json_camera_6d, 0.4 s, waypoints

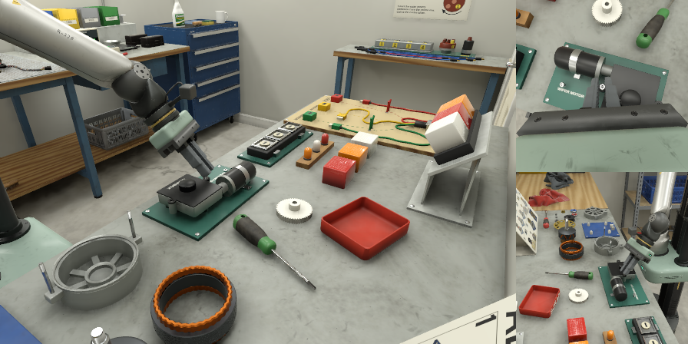R -111 -7 724, 59 76 28, -20 47 -86, 10. Base. Camera 415, 0 -88 -48
{"arm": {"position": [-0.111, -0.007, 0.724], "rotation": [0.779, -0.454, -0.433, -0.202, 0.473, -0.858], "gripper": 0.010}, "base": [0.000, 0.000, 0.000]}

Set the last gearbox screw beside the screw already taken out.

{"arm": {"position": [-0.111, -0.018, 0.718], "rotation": [0.776, -0.447, -0.444, -0.216, 0.473, -0.854], "gripper": 0.000}, "base": [0.000, 0.000, 0.000]}
